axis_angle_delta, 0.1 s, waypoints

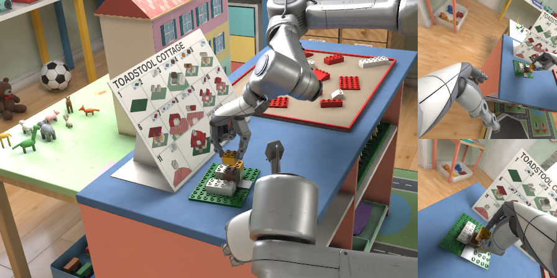R 637 -102 91, -1 -1 -100, 90 -45 -1, 14, tips 15 29 134, 16 71 135, 7 48 68, -11 47 60. L 604 299 177, -53 -63 -57, -83 25 50, 104, tips 9 10 133, 25 -112 135, 6 -113 135, -11 -113 131. Base. Camera 719 974 716, -3 -88 -48, -100 7 -7

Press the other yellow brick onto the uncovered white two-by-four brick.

right position: 1.7 3.2 -0.8; rotation: 0.14 -0.22 0.97 2.1; gripper: 0.1; thumb: 0.8 3.0 -1.1; index: 0.5 -2.7 -1.1; middle: 0.0 0.0 0.0; ring: 0.0 0.0 0.0
left position: -0.1 -0.1 -0.1; rotation: 0.50 0.85 0.17 0.1
base: 0.0 0.0 0.0
